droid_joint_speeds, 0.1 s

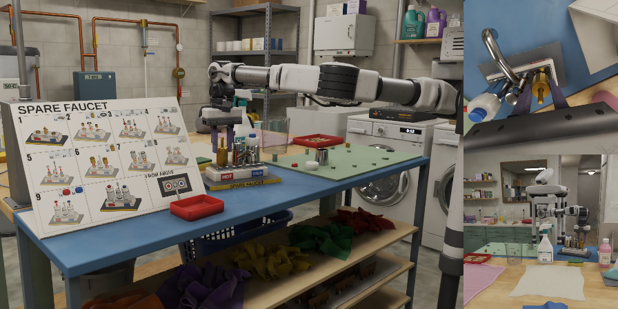R joints -80 97 90 70 83 93 20, 685 441 969, -1 0 -100, 18 98 -1, 35. Torso joints 650. Base. Camera -339 1082 1208, 82 -54 -21, -55 -84 1

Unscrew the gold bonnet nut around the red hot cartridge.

[-0.04, 0.05, 0.05, 0.10, -0.04, -0.13, -2.15, 1.00, 0.000, 0.000, 0.000, 0.00]
